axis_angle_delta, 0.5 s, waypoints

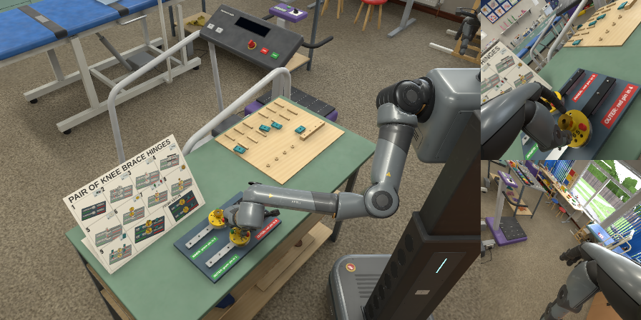R 471 -153 476, 0 -1 -100, 94 -34 0, 96, tips 17 -13 122, 29 106 123, 6 107 125, -18 107 121. L -70 675 89, 0 -1 -100, -88 -47 0, 19, tips 16 -21 123, 26 -69 125, 6 -45 65, -13 -41 58. Base. Camera -823 680 1142, 72 -1 -70, -1 -100 0

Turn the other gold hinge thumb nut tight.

right position: 0.0 0.0 0.0; rotation: 0.96 0.25 0.10 0.1
left position: -0.3 -0.2 0.1; rotation: 0.00 0.00 1.00 59.5; gripper: 1.9; thumb: 0.0 0.0 0.0; index: 0.0 -0.1 0.0; middle: 0.0 0.1 0.8; ring: 0.0 0.1 0.9
